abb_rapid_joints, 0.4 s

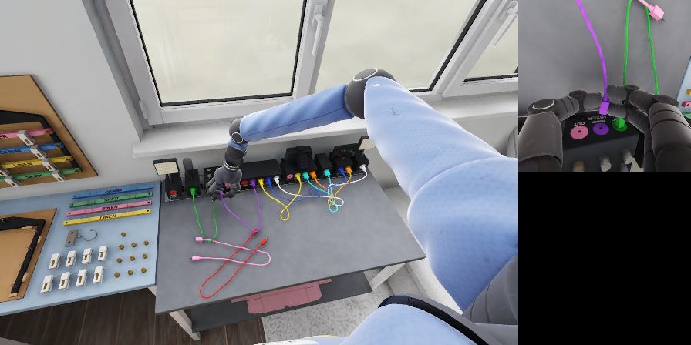R joints 77 25 -115 78 -44 8 56, 801 -15 53, -5 30 -95, 4 95 30, 4, tips 0 -14 158, 15 11 159, -15 14 158. Torso joints 892. Base. Head -16 49. Camera 134 40 960, 63 -21 -75, -28 -96 4
MoveAbsJ [77.2,25.0,-114.8,78.1,-43.8,8.2,56.2], vmax, fine, tool0;
g_MoveTo 4.0;
Set_thumb [0.0,-14.3,157.6];
Set_index [15.2,10.8,159.0];
Set_middle [-15.2,13.6,158.2];
Set_torso [892.0];
Set_base [0.0,0.0,0.0];
Set_head [-16.3,48.8];

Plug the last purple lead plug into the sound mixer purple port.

MoveAbsJ [77.0,24.8,-114.8,77.6,-43.5,8.2,55.8], vmax, fine, tool0;
g_MoveTo 0.0;
Set_thumb [0.0,4.4,144.6];
Set_index [15.2,-5.3,149.8];
Set_middle [-15.2,-1.6,150.5];
